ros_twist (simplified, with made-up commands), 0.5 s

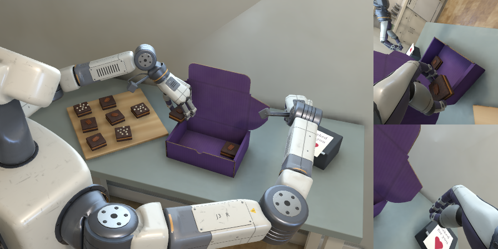R 785 -216 985, 30 17 -94, 80 49 34, 0, tips 15 42 124, 21 53 126, 4 52 125, -13 51 121, -28 53 109. L 640 102 945, 26 3 -97, -6 100 1, 50, tips 15 -14 124, 24 -79 126, 6 -79 125, -10 -41 63, -21 -40 57. Camera -180 -611 1835, 58 48 -66, 64 -77 -1

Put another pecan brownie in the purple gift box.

right_twist: {linear: {x: 0.000, y: 0.000, z: 0.000}, angular: {x: 0.00, y: 0.00, z: 0.00}}
right_gripper: {position: 0.000}
right_thumb: {thumb_x: 0.000, thumb_y: 0.000, thumb_z: 0.000}
right_index: {index_x: 0.000, index_y: 0.000, index_z: 0.000}
right_middle: {middle_x: 0.000, middle_y: 0.000, middle_z: 0.000}
right_ring: {ring_x: 0.000, ring_y: 0.000, ring_z: 0.000}
right_little: {little_x: 0.000, little_y: 0.000, little_z: 0.000}
left_twist: {linear: {x: 0.042, y: -0.083, z: -0.003}, angular: {x: 0.00, y: 0.01, z: 0.33}}
left_gripper: {position: 0.046}
left_thumb: {thumb_x: 0.000, thumb_y: 0.000, thumb_z: 0.000}
left_index: {index_x: 0.000, index_y: 0.000, index_z: 0.000}
left_middle: {middle_x: 0.000, middle_y: 0.000, middle_z: 0.000}
left_ring: {ring_x: 0.000, ring_y: 0.000, ring_z: 0.000}
left_little: {little_x: 0.000, little_y: 0.000, little_z: 0.000}
